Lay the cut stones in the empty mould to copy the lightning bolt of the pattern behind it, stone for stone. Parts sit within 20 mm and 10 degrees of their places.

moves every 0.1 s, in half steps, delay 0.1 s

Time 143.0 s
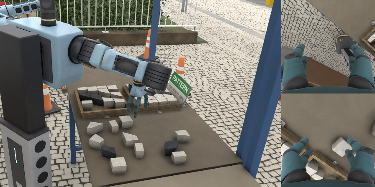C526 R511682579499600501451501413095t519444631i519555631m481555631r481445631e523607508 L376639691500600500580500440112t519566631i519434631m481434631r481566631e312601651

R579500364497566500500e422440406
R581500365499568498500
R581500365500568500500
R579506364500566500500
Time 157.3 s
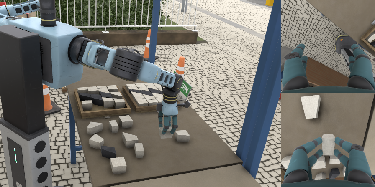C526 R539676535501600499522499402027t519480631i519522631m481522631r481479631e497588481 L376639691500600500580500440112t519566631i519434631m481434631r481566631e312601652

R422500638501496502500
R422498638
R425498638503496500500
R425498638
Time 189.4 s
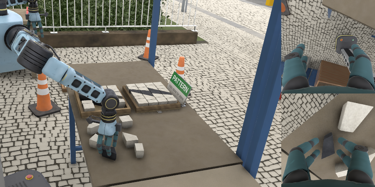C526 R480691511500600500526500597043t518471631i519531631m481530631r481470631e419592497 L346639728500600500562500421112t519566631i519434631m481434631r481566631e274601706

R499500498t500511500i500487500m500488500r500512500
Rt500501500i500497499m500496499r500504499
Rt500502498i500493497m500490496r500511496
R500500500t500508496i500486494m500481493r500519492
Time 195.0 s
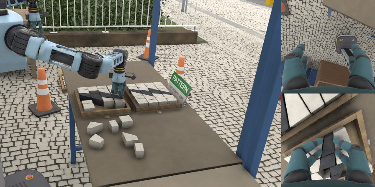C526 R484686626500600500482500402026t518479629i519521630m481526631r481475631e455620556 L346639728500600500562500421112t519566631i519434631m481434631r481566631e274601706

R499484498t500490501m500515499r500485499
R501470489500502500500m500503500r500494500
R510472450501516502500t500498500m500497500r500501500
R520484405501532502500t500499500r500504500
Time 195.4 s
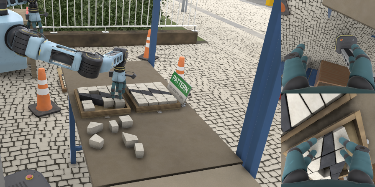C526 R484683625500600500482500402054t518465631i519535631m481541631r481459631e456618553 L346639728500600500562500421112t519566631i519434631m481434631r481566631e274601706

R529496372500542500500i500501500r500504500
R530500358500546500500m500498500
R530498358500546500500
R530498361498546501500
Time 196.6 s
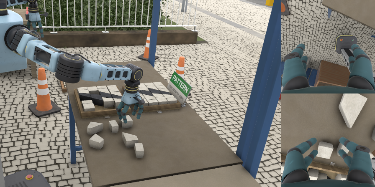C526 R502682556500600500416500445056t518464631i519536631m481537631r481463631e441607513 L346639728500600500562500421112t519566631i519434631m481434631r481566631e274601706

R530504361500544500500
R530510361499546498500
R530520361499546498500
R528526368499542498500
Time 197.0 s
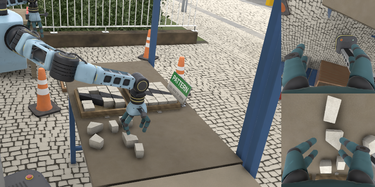C526 R508683535499600501406500466056t518464631i519536631m481537631r481463631e439605511 L346639728500600500562500421112t519566631i519434631m481434631r481566631e274601706

R517520408499530498500
R509510454
hold
hold
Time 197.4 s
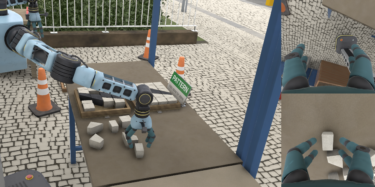C526 R513687517500600501401500486056t518464631i519536631m481537631r481463631e440607512 L346639728500600500562500421112t519566631i519434631m481434631r481566631e274601706

hold
hold
hold
hold
R497498503
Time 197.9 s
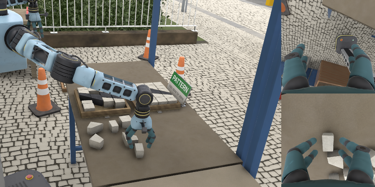C526 R513687517500600500401500486056t518464631i519536631m481537631r481463631e440607512 L346639728500600500562500421112t519566631i519434631m481434631r481566631e274601706

hold
hold
hold
R497518500t500506500i500494500m500494500r500506500
R499534498t500512500i500488500m500488500r500512500
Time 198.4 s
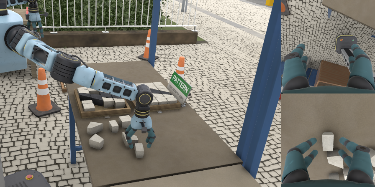C526 R513687517500600500401500486055t518464631i519536631m481536631r481463631e440607513 L346639728500600500562500421112t519566631i519434631m481434631r481566631e274601706

R497532500t500512500i500488500m500488500r500512500
Rt500512500i500488500m500488500r500512500
R497504500t500504500r500508500
R497500500t500503499i500495498m500495498r500505499
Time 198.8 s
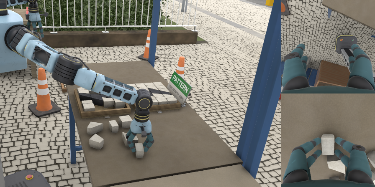C526 R513691517500600500401500486031t518477631i519524631m481524631r481475631e441609514 L346639728500600500562500421112t519566631i519434631m481434631r481566631e274601706

Rt500508497i500486495m500487495r500512496
R499498498t500514495i500479491m500480492r500520492
R499486498i500479492m500480492
R497468500
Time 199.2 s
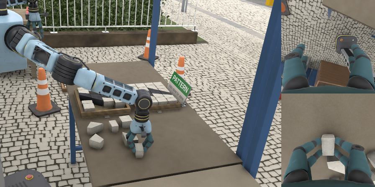C526 R513691517500600500401500486027t518479630i519522630m481522630r481478630e441609514 L346639728500600500562500421112t519566631i519434631m481434631r481566631e274601706

R497434503m500481493
R491410510500496500500
R470420548500472500500
R445452590500446500500
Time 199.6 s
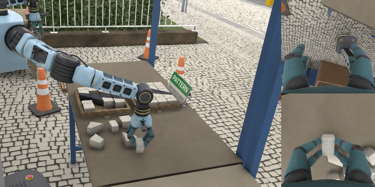C526 R512681518500600500401500484027t518479630i519522630m481522630r481478630e438604510 L346639728500600500562500421112t519566631i519434631m481434631r481566631e274601706

R427480622501428502500
R421494633501420502500
R418498636501418502500
R418498636501416502500
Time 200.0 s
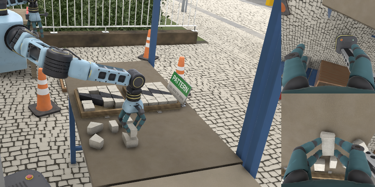C526 R502677535501600499413500451027t518479630i519522630m481522630r481478630e434600506 L346639728500600500562500421112t519566631i519434631m481434631r481566631e274601706

R418498636501416502500
R418498636501416502500
R418500636501416502500
R418500636501418502500
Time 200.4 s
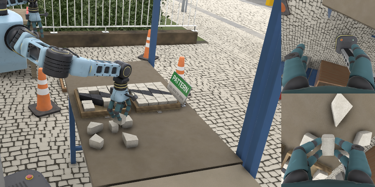C526 R485677561501600499453499412027t518479630i519522630m481522630r481478630e436602508 L346639728500600500562500421112t519566631i519434631m481434631r481566631e274601706

R419500635501418502500e544536541
R419500635501418502500e549534553
R419500635501418502500e553540567
R424500625501422502500
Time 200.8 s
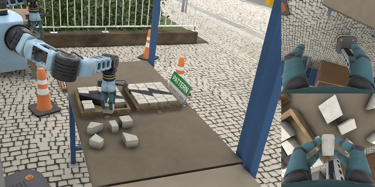C526 R471677584500600499501499400027t518479630i519522630m481522630r481478630e444608517 L346639728500600500562500421112t519566631i519434631m481434631r481566631e274601706

R445500587501446502500
R472498544503472500500
hold
hold
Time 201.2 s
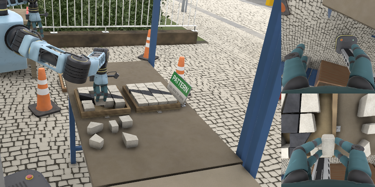C526 R462677598500600499530499405027t518479630i519522630m481522630r481478630e448612524 L346639728500600500562500421112t519566631i519434631m481434631r481566631e274601706

R499498496
R500500497
R502514499
R502530499500498500500
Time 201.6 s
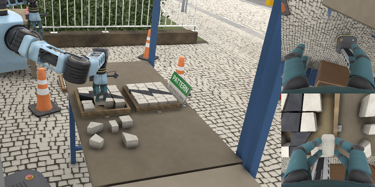C526 R462678598500600500531500405027t518479630i519522630m481522630r481478630e448612524 L346639728500600500562500421112t519566631i519434631m481434631r481566631e274601706

R502548499
R500556497
R499548498
R497532497
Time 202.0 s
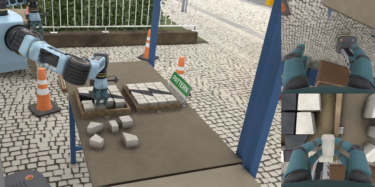C526 R463686598500600500532500405027t518479630i519522630m481522630r481478630e448615525 L346639728500600500562500421112t519566631i519434631m481434631r481566631e274601706

R497516497
hold
hold
hold
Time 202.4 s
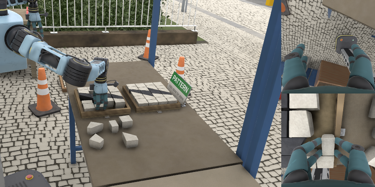C526 R462689598500600500532500405027t518479630i519522630m481522630r481478630e448616525 L346639728500600500562500421112t519566631i519434631m481434631r481566631e274601706

R500498500500498500500t500509497i500484495m500486495r500515495
Rt500503499i500495499m500495499r500505499
Rt500499500i500501500m500501500r500499500
R499494498t500497500i500503500m500503500r500497500
R499470498t500495500i500505500m500505500r500495500
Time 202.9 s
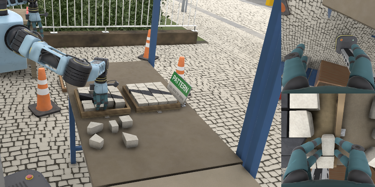C526 R463689598500600500533500406030t518477630i519524631m481523631r481477631e448616526 L346639728500600500562500421112t519566631i519434631m481434631r481566631e274601706

R505446493t500482500i500517500m500517500r500482500
R540452464500498500500t500478500i500522500m500522500r500478500
R580472434t500483500m500518500
R609492409500496500500t500492500i500510500
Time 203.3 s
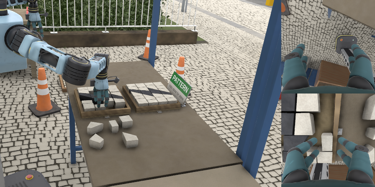C526 R465683597500600500533500406059t518461631i519537631m481537631r481463631e447613524 L346639728500600500562500421112t519566631i519434631m481434631r481566631e274601706

R621502402500496500500r500496500
R624518399500494500500
R615532404
R580528434500496497500
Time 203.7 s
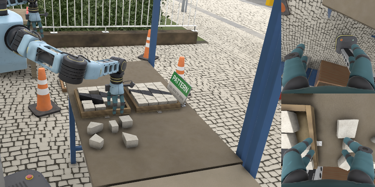C526 R485683582499600500536501407077t518453631i519546631m481546631r481453631e445610519 L346639728500600500562500421112t519566631i519434631m481434631r481566631e274601706

R540516464
hold
R500500497499500498500
hold
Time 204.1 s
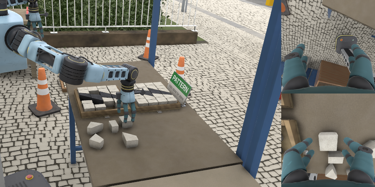C526 R496686573500600501537501407077t518453631i519547631m481546631r481453631e445611520 L346639728500600500562500421112t519566631i519434631m481434631r481566631e274601706

hold
R498516501t500507500i500495500m500493500r500506500
R498530501t500513500i500489500m500487500r500512500
R497530500t500513500i500489500m500487500r500512500
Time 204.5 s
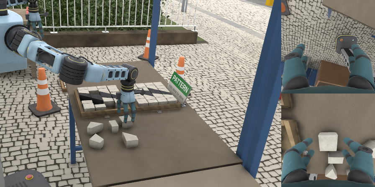C526 R496688574500600500537500407071t518457631i519544631m481543631r481456631e445612520 L346639728500600500562500421112t519566631i519434631m481434631r481566631e274601706

Rt500512500i500489500m500488500r500512500
R499504498t500505500i500489500m500495500r500510500
Rt500499500i500495500m500501500r500505500
Rt500503499i500496499m500495499r500504499
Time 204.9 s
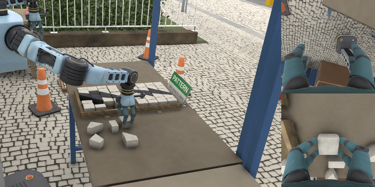C526 R496691574500600500537500407050t518468631i519534632m481534631r481467631e446613521 L346639728500600500562500421112t519566631i519434631m481434631r481566631e274601706

R499498498t500510498i500487497m500485497r500513497
R499488498t500516497i500478495m500476495r500522495
R497470503t500517497i500476494m500475494r500524494
R487442519
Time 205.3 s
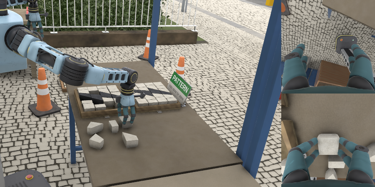C526 R496691574500600500537500407048t518469630i519533631m481533631r481468631e446613521 L346639728500600500562500421112t519566631i519434631m481434631r481566631e274601706

R474422537
R457426564500502500500
R444444586500504500500e515498521
R435468600500506500500e525506539
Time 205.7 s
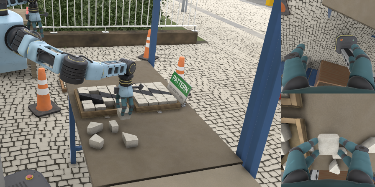C526 R491679581500600500537500407048t518469631i519533631m481533631r481469631e446611521 L346639728500600500562500421112t519566631i519434631m481434631r481566631e274601706

R432486603500508500500e526510544
R432496603500508500500
R435500598500506500500
R454500567501504502500
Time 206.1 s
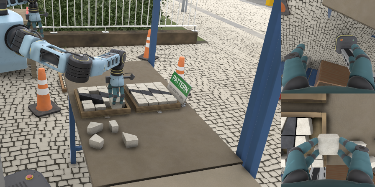C526 R479677599501600500532499405048t518469631i519533631m481533631r481469631e451613530 L346639728500600500562500421112t519566631i519434631m481434631r481566631e274601706

R474500535
hold
hold
hold
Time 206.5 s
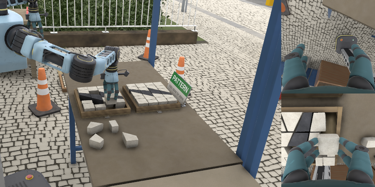C526 R475677606500600500531500405048t518469631i519533631m481533631r481469631e452614533 L346639728500600500562500421112t519566631i519434631m481434631r481566631e274601706

hold
hold
R499508498
R499520498499498498500
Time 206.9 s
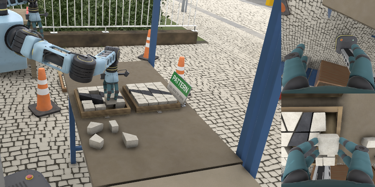C526 R475677605500600500531500405048t518469631i519533631m481533631r481469631e452614533 L346639728500600500562500421112t519566631i519434631m481434631r481566631e274601706

R499534498
R499540498
R499534498
R499524498
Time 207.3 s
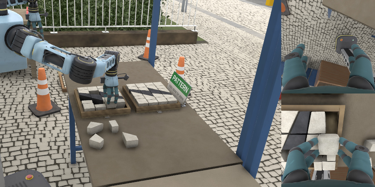C526 R475684606500600499532499405048t518469631i519533631m481533631r481469631e451617534 L346639728500600500562500421112t519566631i519434631m481434631r481566631e274601706

hold
hold
hold
R499498498
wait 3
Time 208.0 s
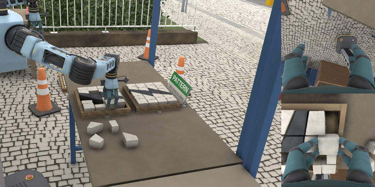C526 R475686605500600500532499405048t518469631i519533631m481533631r481469631e451617534 L346639728500600500562500421112t519566631i519434631m481434631r481566631e274601706

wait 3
R497498497502498499500t500508499i500488498m500487498r500512498
Rt501500500i500499500m500499500r500499500
R499498498500498500500t500498500i500502500m500502500r500498500
R499496498500498500500t500496500i500504500m500504500r500496500
R499482498t500492500i500507500m500508500r500493500
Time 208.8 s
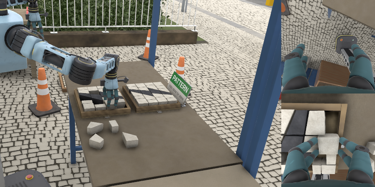C526 R475686605500600500533500406053t519467631i519535631m481535631r481466631e451617534 L346639728500600500562500421112t519566631i519434631m481434631r481566631e274601706

R499472493500504500500t500493500i500505500m500506500
R503474469500530500500m500503500
R507486442501558502500
R509494423501578502500
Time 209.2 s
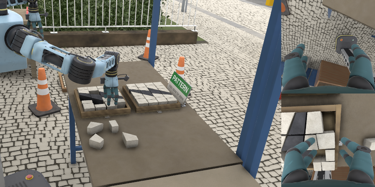C526 R475682603501600500524500403064t519460631i519540631m481540631r481460631e451616532 L346639728500600500562500421112t519566631i519434631m481434631r481566631e274601706

R512498415501584502500
R511500413498584501500
R511500413498582501500
R509500414500582500500
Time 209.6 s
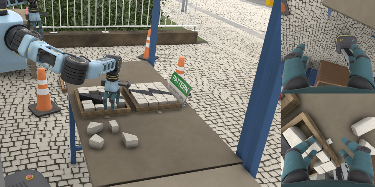C526 R478682586500600500468500405064t519460631i519540631m481540631r481460631e445611519 L346639728500600500562500421112t519566631i519434631m481434631r481566631e274601706

R509500414500584500500
R509504414500584500500
R511510416498584501500
R511520416498582501500
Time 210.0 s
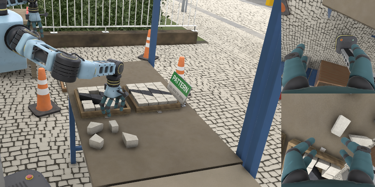C526 R481683572500600501426501433064t519460631i519540631m481540631r481460631e439605511 L346639728500600500562500421112t519566631i519434631m481434631r481566631e274601706

R510526419498578501500
R507522442500554500500
R501510470499528498500
hold
